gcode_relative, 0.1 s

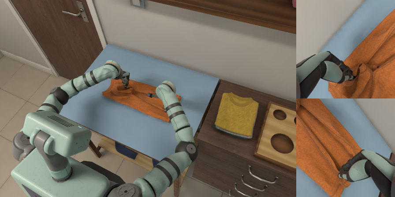R 614 -127 35, -40 -2 -92, 92 5 -40, 0, tips 13 32 105, 18 41 105, 3 42 105. L 652 140 59, -20 -2 -98, -98 -6 20, 0, tips 14 -32 105, 18 -41 105, 3 -38 106. Base. Camera 46 -434 1125, 45 33 -83, 46 -88 -10

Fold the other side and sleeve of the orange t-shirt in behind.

T1 G91 G1 X-1.3 Y0.4 Z0.8 A0.4 B-0.5 C-0.1 S0.0
T2 G91 G1 X-5.2 Y0.7 Z2.2
